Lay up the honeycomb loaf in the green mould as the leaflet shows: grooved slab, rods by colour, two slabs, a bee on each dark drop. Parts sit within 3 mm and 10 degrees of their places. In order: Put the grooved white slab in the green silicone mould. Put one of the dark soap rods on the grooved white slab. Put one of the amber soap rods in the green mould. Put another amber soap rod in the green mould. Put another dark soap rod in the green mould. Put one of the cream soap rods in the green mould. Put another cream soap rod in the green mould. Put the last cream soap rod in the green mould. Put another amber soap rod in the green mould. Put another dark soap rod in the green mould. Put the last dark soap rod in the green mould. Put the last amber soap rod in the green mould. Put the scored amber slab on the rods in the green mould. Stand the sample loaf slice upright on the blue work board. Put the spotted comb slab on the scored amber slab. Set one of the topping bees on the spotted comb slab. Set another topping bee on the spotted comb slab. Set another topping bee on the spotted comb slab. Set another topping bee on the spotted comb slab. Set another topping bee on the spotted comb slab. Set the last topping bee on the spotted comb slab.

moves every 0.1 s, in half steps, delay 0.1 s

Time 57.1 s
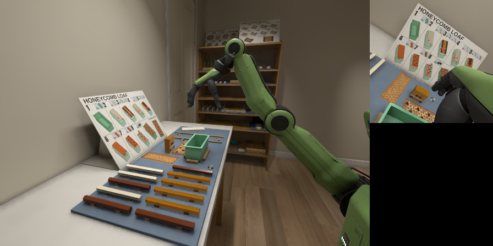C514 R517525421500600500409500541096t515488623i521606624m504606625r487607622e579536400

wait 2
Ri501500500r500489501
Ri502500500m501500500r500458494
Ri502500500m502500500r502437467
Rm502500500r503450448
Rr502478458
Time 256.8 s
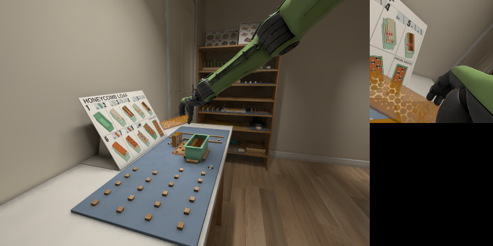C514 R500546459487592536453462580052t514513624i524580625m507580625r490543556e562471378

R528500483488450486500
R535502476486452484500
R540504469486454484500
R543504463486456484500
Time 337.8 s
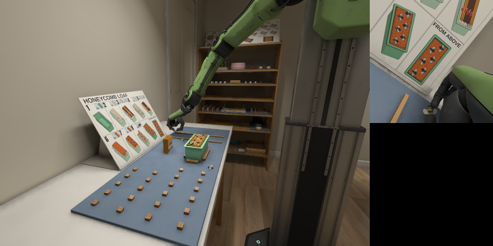C514 R484572490501599510408497539005t517532606i518560608m507544568r490541561e544462480

R505464398502506512500
R517466397502510512500
R525468398500512512500
R529466399499512512500
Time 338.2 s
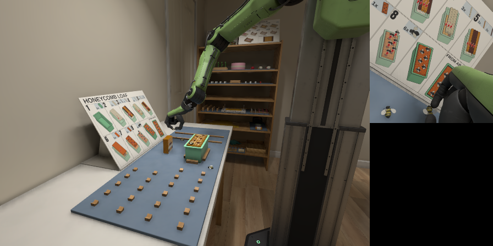C514 R485564469493599513410488543005t517532606i518560608m507544568r490541561e538457478

R532466401497514510500
R538466404495516507500
R542468406493516505500
R546470409492518503500
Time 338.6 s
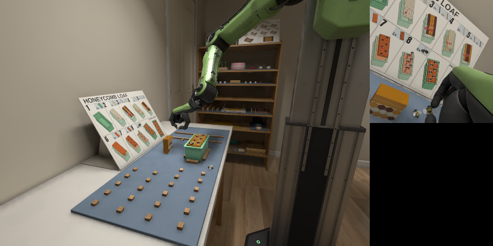C514 R492557448486598512417482552005t517532606i518560608m507544568r490541561e539461477

R550476409490522501500
R553492416486524496500
R552512424485524490500
R548524439487522488500
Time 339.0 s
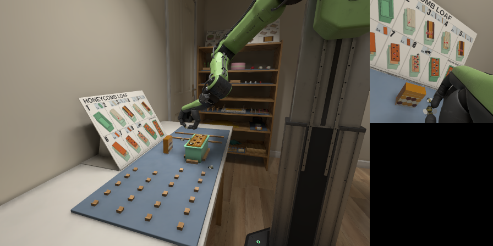C514 R502552429487599507426486565005t517532606i518560608m507544568r490541561e546474472

R537528458491518489500
R525522475495512491500
R511512489
hold
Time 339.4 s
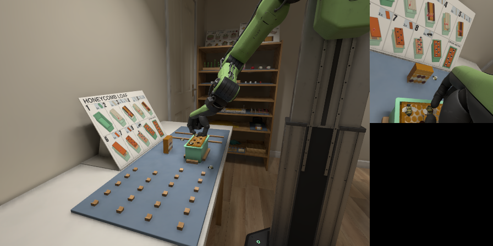C514 R511557419495600502434495575005t517532606i518560608m507544568r490541561e554487465

hold
R500500500
R502506500
R504516502496502500500
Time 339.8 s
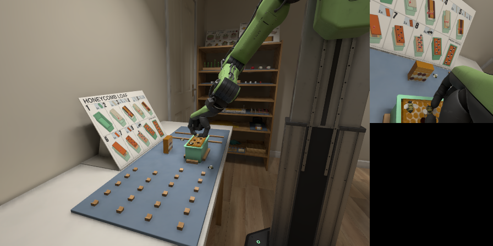C514 R511557419495600501435496576005t517532606i518560608m507544568r490541561e554487465

R505522505496502500500
R503522504494500499500
R502518502494500499500
R500514500
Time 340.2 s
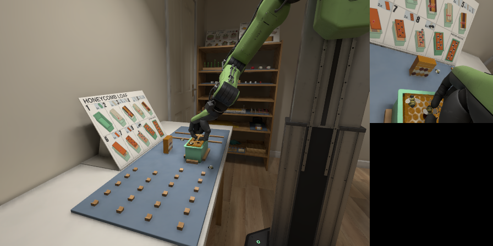C514 R512562419496600498435499576005t517532606i518560608m507544568r490541561e556488465

R500508500498500500500
hold
hold
hold
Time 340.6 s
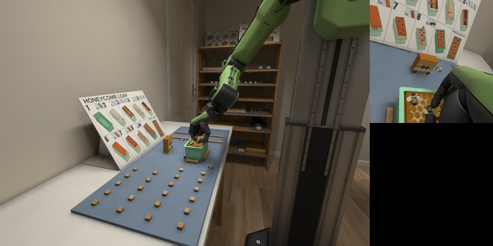C514 R512563419496600496435500576005t517532606i518560608m507544568r490541561e556488465

hold
R502500500500498498500
R502500498500496498500
R502500498
hold
